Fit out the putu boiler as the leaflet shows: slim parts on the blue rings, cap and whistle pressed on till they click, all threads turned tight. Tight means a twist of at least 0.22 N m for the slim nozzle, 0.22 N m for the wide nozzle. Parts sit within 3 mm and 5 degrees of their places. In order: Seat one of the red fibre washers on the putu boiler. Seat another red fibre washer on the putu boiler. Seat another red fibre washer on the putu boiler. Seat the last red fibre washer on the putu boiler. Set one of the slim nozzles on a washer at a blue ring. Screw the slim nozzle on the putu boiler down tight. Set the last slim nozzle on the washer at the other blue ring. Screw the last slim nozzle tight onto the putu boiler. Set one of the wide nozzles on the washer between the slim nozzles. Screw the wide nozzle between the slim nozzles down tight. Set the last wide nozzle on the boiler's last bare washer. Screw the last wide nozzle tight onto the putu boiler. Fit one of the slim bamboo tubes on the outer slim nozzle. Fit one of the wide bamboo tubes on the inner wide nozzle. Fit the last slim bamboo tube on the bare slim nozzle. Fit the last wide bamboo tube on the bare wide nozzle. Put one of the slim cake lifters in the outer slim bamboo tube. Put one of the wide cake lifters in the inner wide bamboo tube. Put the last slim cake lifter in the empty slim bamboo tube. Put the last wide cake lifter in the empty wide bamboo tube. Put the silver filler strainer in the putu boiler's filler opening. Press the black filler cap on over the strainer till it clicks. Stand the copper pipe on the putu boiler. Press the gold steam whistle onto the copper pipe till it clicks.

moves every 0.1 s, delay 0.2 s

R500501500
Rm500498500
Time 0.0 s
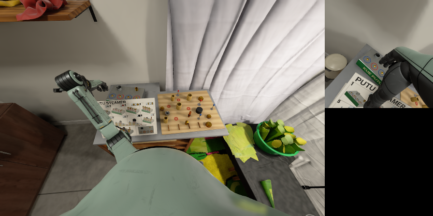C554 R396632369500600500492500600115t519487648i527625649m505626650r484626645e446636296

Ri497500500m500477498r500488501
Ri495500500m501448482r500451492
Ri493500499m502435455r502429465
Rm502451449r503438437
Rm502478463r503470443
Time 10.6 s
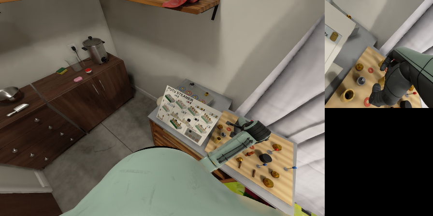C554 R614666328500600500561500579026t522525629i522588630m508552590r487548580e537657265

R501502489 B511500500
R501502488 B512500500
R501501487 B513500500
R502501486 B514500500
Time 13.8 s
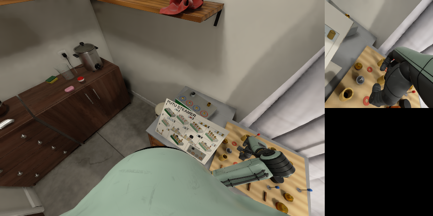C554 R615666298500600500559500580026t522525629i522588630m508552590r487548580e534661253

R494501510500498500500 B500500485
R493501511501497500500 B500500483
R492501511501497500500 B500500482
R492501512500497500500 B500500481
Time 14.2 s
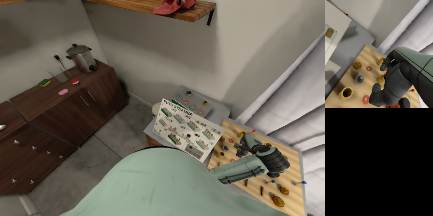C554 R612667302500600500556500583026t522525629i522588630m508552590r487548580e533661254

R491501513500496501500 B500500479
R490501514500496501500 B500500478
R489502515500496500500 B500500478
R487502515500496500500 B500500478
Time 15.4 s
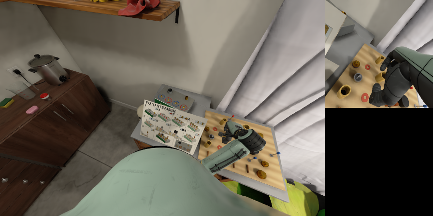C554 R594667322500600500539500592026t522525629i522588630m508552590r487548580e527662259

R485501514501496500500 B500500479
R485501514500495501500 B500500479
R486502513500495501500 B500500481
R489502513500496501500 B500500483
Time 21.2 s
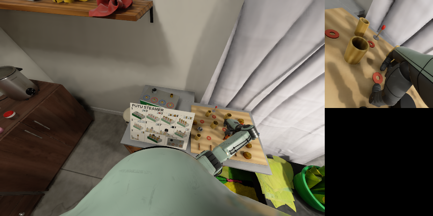C553 R630706350500600500519500598026t522525629i522588630m508552590r487548580e560645276

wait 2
R502506501
R502505501
hold
Ri500501502
Rt501499500
hold
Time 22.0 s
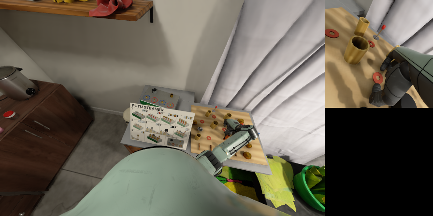C553 R630706351500600501520499598026t522525629i522587630m508552590r487548580e560645276

Rt501502500i500499501
Rt500505500i500495500
hold
Rt500504500i501495500
Rt500503500i501495500
R503505500
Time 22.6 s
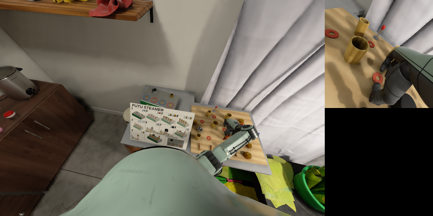C554 R630706351500600501520499598021t522528629i523584630m508552590r487548580e560645276

Rt499502500i500496501
Rt500502500i500496501
Rt500503500i500496501
Rt500499500i500499500
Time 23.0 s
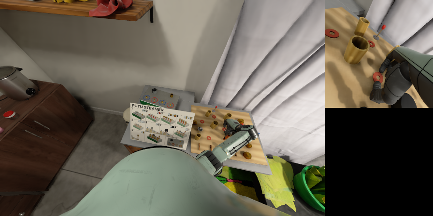C553 R630706351500600501520499598015t522531629i523579630m508552590r487548580e561645276

Rt500502499i500498499m500500498r500500498
Rt500503498i500497498m500499496r500500496
Rt500504498i500496499
Ri501496499m500500496r500500496
Rt500503499m500500496r500500497
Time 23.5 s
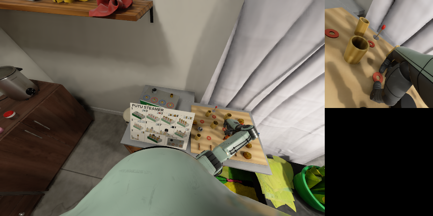C553 R630706350500600500519500598015t522532629i523579630m508552587r487548577e560645276

Rm500500496r500500497
Rm500500496r500501497
hold
R502502501m500501497r500501497e484509495
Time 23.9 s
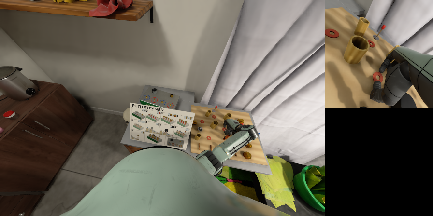C553 R630706350500600501520500598014t523532629i524579630m508552582r487548573e561645276

R502496501e484503495
R503488502e484496495
R503482502m500501499r500501499e485492496
R503478501e485492495
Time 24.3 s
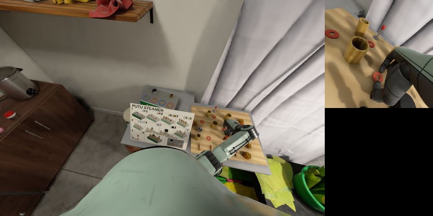C554 R630706350500600500520500598015t523532629i524579631m508553579r487550570e560644276

R503480501e484493495
R503484501e484493495
R503485501e484492495
R503483502e484492495
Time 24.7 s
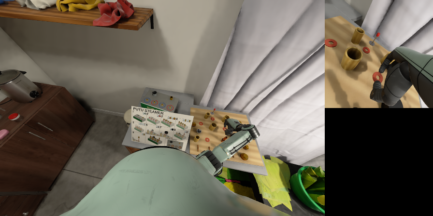C554 R630704350500600500520500598015t523532629i524579631m508554578r486550569e561644276

R503484502e484492495
R503485501e484493495
R503485501e484493495
R503485502e483493495
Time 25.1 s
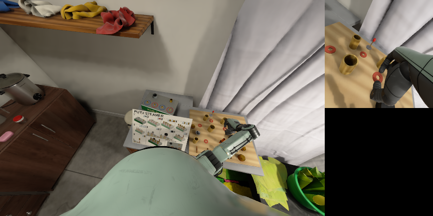C554 R630704350500600500520500598015t523532629i524579631m508554578r487550569e561644276

R503485502e483493495
R503484502e483493495
R503483501e483493495
R503483501e483493495
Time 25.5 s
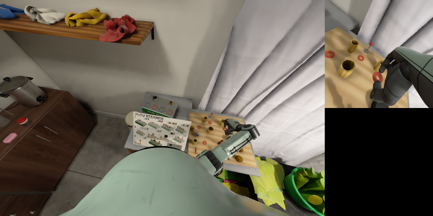C554 R630705350500600500520500598015t523532629i524579631m508554578r487550569e561644276

R503485502e483493495
R503489502e483493495
R503494502e483498495
Re483507495
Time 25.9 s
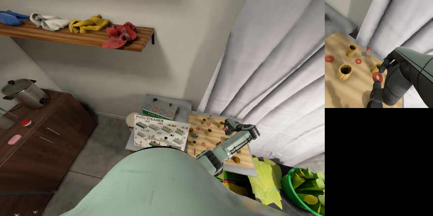C553 R630705350500600500520500598015t523532629i524579631m508554578r487550569e562644276

hold
hold
hold
R497503504
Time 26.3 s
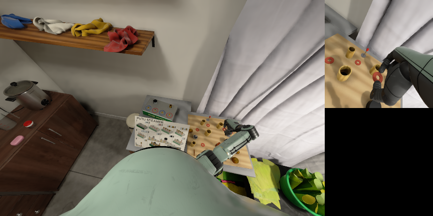C554 R630706350500600500520500598015t523532629i524579631m508554578r487550569e562645276

R490503508
R480503513500499500500
R472504517
R464504521500499500500
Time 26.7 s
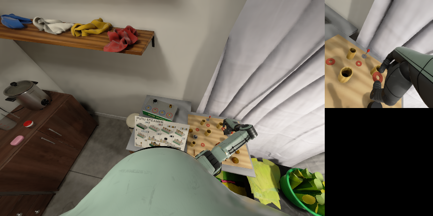C553 R628706352500600500520500598015t523532629i524579631m508554578r486550569e559646277

R458504524500498500500
R454504525
R454505524500498501500
R454505524500498501500
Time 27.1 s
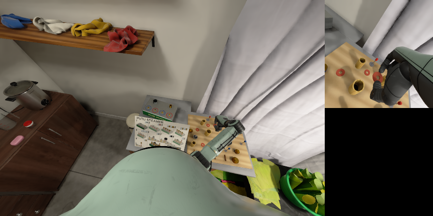C554 R609707361500600500517500598015t523532629i524579631m508554578r487550569e545653277

R454504525500498500500
R453504525
R453505524500498501500
R452506523
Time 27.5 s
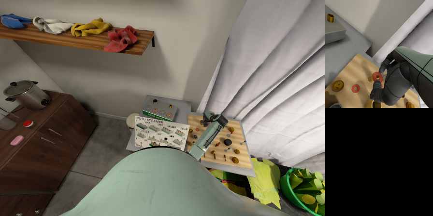C554 R587708372501600500515500599015t523532629i524579631m508554578r486550569e535657277

R453506523501498501500
R453506522
R453506522500498500500
R452506522500498500500
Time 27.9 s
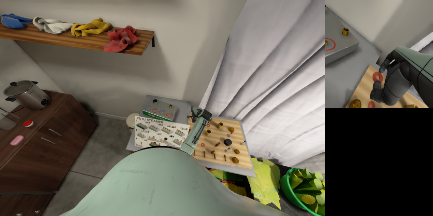C554 R565709382500600500513500599015t523532629i524579631m508554578r487551569e526659278

R451506522
R452506522500498501500
R452505521
R452505520501498500500
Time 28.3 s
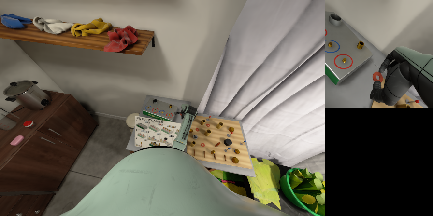C554 R545711390501600500511500599015t523532629i524579631m508554578r487551569e521659280

R451506520501498500500
R451506520
R451506520500498501500
R451505519
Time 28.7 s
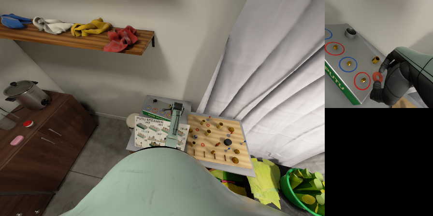C553 R520713400500600500508500600015t523532629i524579631m508554578r487550569e513658286

R451505519501498501500
R451507519
R452509518500498500500
R453513517
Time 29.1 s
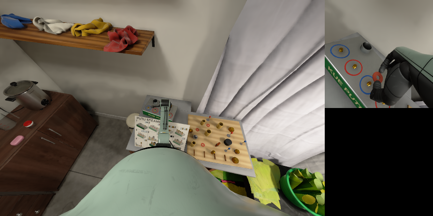C554 R497715408500600500506500600015t523532629i524579631m508554578r487550569e506654293

R456516516
R462515514501499501500
R469512511501498501500
R479509507
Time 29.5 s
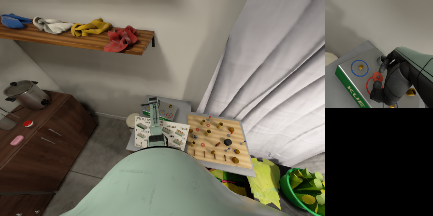C554 R479720415500600499504501600015t523532629i524579631m508554578r487551569e499649301

R488506504
R495504501
hold
hold
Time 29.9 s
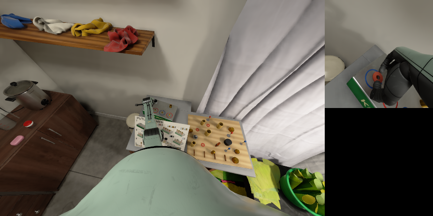C554 R467724418500600500502500600015t523532629i524579631m508554578r487551569e494644307

hold
hold
hold
R502499499
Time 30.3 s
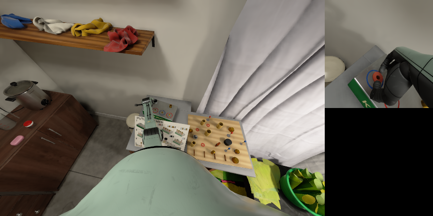C554 R467724418500600500502500600015t523532629i524579631m508554578r487551569e494644307

hold
hold
R501501500
hold
hold
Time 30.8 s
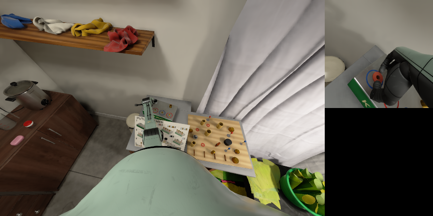C554 R467724418500600500502500600015t523532629i524579631m508554578r487551569e494644307

R502501501
R503502502
hold
R502503500
R502505500
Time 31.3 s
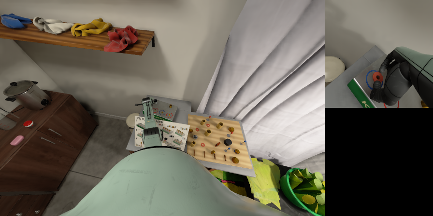C553 R467724419500600500502500600015t523532629i524579631m508554578r487551569e494644308

R502506500
R501506500
R501506499
R501506499
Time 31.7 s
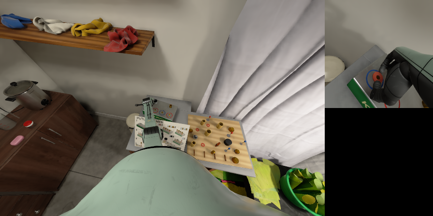C554 R468726419500600500502500600015t523532629i524579631m508554578r487551569e494643309

R502506500
hold
hold
hold
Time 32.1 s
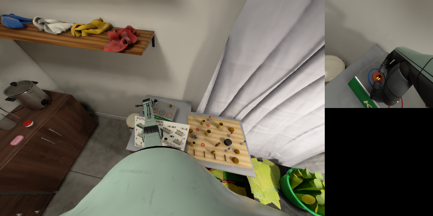C554 R468728419500600500502500600015t523532629i524579631m508554578r487551569e494642310

R501501499t499501499i500497499
R501501499499501500500t500499500i500499500
Ri500501500
R502500500500501500500t500499500
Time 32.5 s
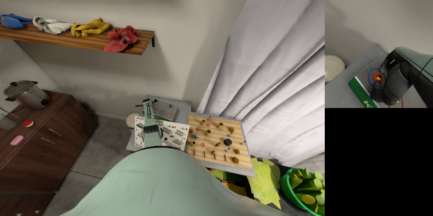C554 R467729419500600500503500600015t522532629i523579631m508554578r486551569e493641310

R502501499500502500500t500499500i500502500
R502500499t500496500i499505500m500499505r500499505
R502494499t500493500i499508500m500499508r500499506
R504487500m500499509r500499507
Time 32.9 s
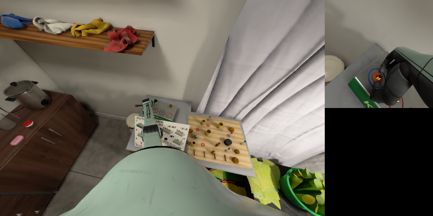C554 R467728419500600500505500600018t523530629i523581631m508553579r487550570e493641310

R512481500500501500500m500500506r500499506
R521478500500502500500m500500504
R534481499500502500500
R545483499500503500500r500500501
